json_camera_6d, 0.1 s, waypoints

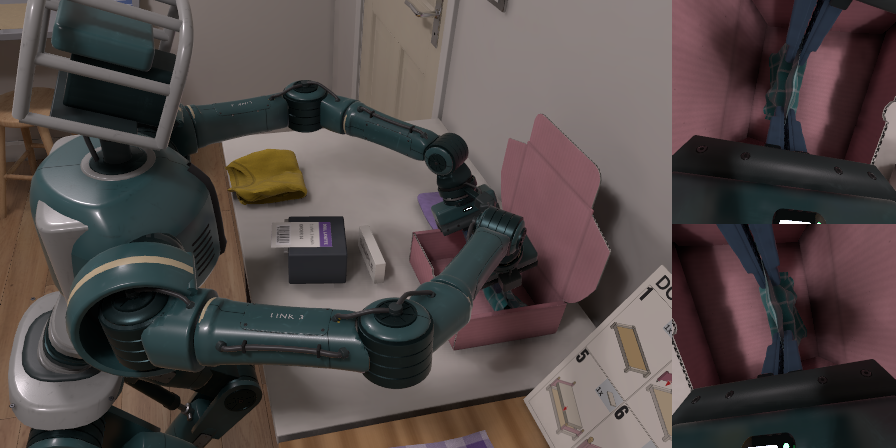R 292 107 1118, 22 47 85, 92 -39 -3, 3. L 270 57 1179, 37 86 35, -92 39 2, 3. Base. Camera 830, 3 -79 -61
{"right": {"position": [0.292, 0.107, 1.118], "rotation": [-0.323, -0.791, 0.520, 0.919, -0.393, -0.026], "gripper": 0.003}, "left": {"position": [0.270, 0.057, 1.179], "rotation": [0.119, 0.334, -0.935, -0.922, 0.388, 0.021], "gripper": 0.003}, "base": [0.000, 0.000, 0.000]}

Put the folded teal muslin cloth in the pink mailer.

{"right": {"position": [0.283, 0.114, 1.121], "rotation": [-0.312, -0.794, 0.521, 0.931, -0.366, 0.000], "gripper": 0.003}, "left": {"position": [0.262, 0.063, 1.181], "rotation": [0.134, 0.323, -0.937, -0.934, 0.356, -0.010], "gripper": 0.002}, "base": [0.000, -0.001, 0.000]}
